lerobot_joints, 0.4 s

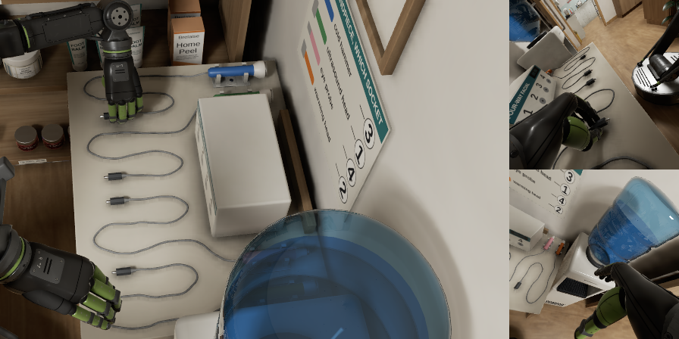R joints 109 18 -75 108 -103 103 -93, 427 3 377, 0 0 -100, 100 0 0, 96, tips 15 -12 123, 21 106 124, 4 106 125, -13 107 122, -28 104 102. L joints 23 61 -7 47 95 -97 -103, 363 566 25, -5 -4 -100, -35 94 -2, 8, tips 15 -38 123, 21 -62 126, 4 -60 125, -13 -58 122, -28 -58 109. Torso joints 435. Base. Camera 598 -342 1309, 6 53 -84, 99 8 12
{"right_j1.pos": 109.4, "right_j2.pos": 18.0, "right_j3.pos": -75.4, "right_j4.pos": 108.3, "right_j5.pos": -103.4, "right_j6.pos": 103.4, "right_j7.pos": -93.4, "right_grip.pos": 100, "right_thumb_x.pos": 15.0, "right_thumb_y.pos": -12.0, "right_thumb_z.pos": 123.1, "right_index_x.pos": 21.1, "right_index_y.pos": 105.6, "right_index_z.pos": 124.2, "right_middle_x.pos": 4.0, "right_middle_y.pos": 106.3, "right_middle_z.pos": 125.3, "right_ring_x.pos": -12.5, "right_ring_y.pos": 106.7, "right_ring_z.pos": 121.6, "right_little_x.pos": -28.1, "right_little_y.pos": 104.4, "right_little_z.pos": 102.2, "left_j1.pos": 22.7, "left_j2.pos": 61.3, "left_j3.pos": -6.9, "left_j4.pos": 46.6, "left_j5.pos": 94.6, "left_j6.pos": -96.7, "left_j7.pos": -102.5, "left_grip.pos": 9, "left_thumb_x.pos": 15.1, "left_thumb_y.pos": -37.7, "left_thumb_z.pos": 122.8, "left_index_x.pos": 20.9, "left_index_y.pos": -62.1, "left_index_z.pos": 125.6, "left_middle_x.pos": 4.3, "left_middle_y.pos": -59.9, "left_middle_z.pos": 124.5, "left_ring_x.pos": -13.0, "left_ring_y.pos": -57.6, "left_ring_z.pos": 122.2, "left_little_x.pos": -28.1, "left_little_y.pos": -57.6, "left_little_z.pos": 109.2, "t1.pos": 435.2, "forward.pos": 0.0, "left.pos": 0.0, "turn_left.pos": 0.0}

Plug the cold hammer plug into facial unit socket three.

{"right_j1.pos": 109.3, "right_j2.pos": 18.1, "right_j3.pos": -75.5, "right_j4.pos": 108.3, "right_j5.pos": -103.5, "right_j6.pos": 103.3, "right_j7.pos": -93.5, "right_grip.pos": 100, "right_thumb_x.pos": 14.9, "right_thumb_y.pos": -12.0, "right_thumb_z.pos": 123.1, "right_index_x.pos": 21.1, "right_index_y.pos": 105.6, "right_index_z.pos": 124.3, "right_middle_x.pos": 3.9, "right_middle_y.pos": 106.3, "right_middle_z.pos": 125.3, "right_ring_x.pos": -12.6, "right_ring_y.pos": 106.7, "right_ring_z.pos": 121.6, "right_little_x.pos": -28.2, "right_little_y.pos": 104.3, "right_little_z.pos": 102.2, "left_j1.pos": -10.6, "left_j2.pos": 66.0, "left_j3.pos": 14.4, "left_j4.pos": 77.0, "left_j5.pos": 97.9, "left_j6.pos": -70.2, "left_j7.pos": -59.9, "left_grip.pos": 0, "left_thumb_x.pos": 17.6, "left_thumb_y.pos": -57.1, "left_thumb_z.pos": 115.0, "left_index_x.pos": 20.3, "left_index_y.pos": -46.8, "left_index_z.pos": 120.0, "left_middle_x.pos": 4.8, "left_middle_y.pos": -54.3, "left_middle_z.pos": 122.5, "left_ring_x.pos": -12.7, "left_ring_y.pos": -55.6, "left_ring_z.pos": 121.4, "left_little_x.pos": -28.0, "left_little_y.pos": -57.6, "left_little_z.pos": 109.2, "t1.pos": 435.3, "forward.pos": 0.0, "left.pos": 0.1, "turn_left.pos": 0.0}
